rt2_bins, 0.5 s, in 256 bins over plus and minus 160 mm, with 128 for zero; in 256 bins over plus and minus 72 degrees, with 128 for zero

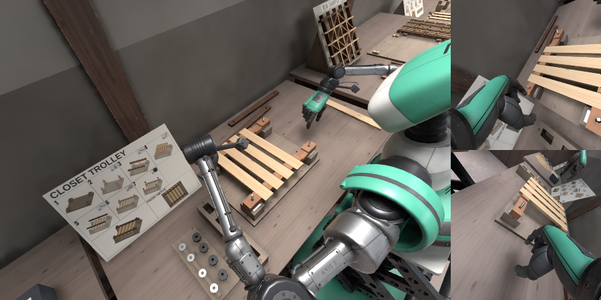R 438 -171 94, 1 0 -100, 6 100 1, 35, tips 15 12 124, 15 81 125, 6 44 74, -10 41 65, -22 40 59. L 507 347 217, 0 0 -100, -82 57 -1, 30, tips 15 -16 124, 15 -78 125, 6 -44 74, -10 -40 66, -21 -39 60. Base. Camera 127 580 758, 54 -41 -73, -69 -72 -10

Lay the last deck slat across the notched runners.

0 102 22 112 129 128 126 161 128 128 128 128 128 128 128 128 128 128 128 128 128 128 128 128 128 128 128 128 128 175 128 128 128 128 128 128 128 128 128 128 128 128 128 128 128 128 128 128
